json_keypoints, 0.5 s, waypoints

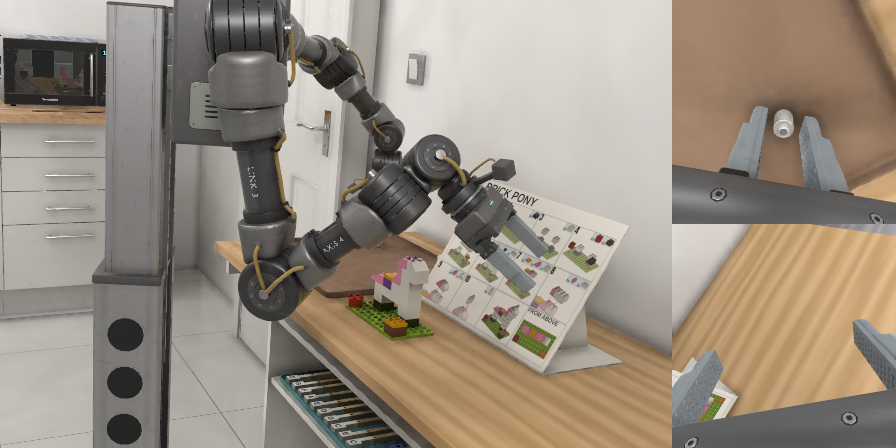R 503 -346 251, 75 -22 -63, -42 -89 -19, 110. L 420 612 23, -1 0 -100, 45 89 0, 28. Base. Camera 112 -1443 566, 9 97 -24, 99 -7 7
{"right": {"points": [413.0, -318.7, 326.6, 530.1, -288.1, 263.6, 474.9, -403.2, 239.1]}, "left": {"points": [420.8, 612.1, 142.8, 430.7, 633.5, 22.7, 408.7, 590.4, 22.9]}, "base": [0.0, 0.0, 0.000]}

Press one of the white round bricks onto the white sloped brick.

{"right": {"points": [412.3, -319.0, 326.7, 529.5, -288.4, 263.9, 474.3, -403.5, 239.2]}, "left": {"points": [419.0, 611.2, 141.7, 423.7, 620.5, 21.8, 414.5, 602.4, 21.7]}}
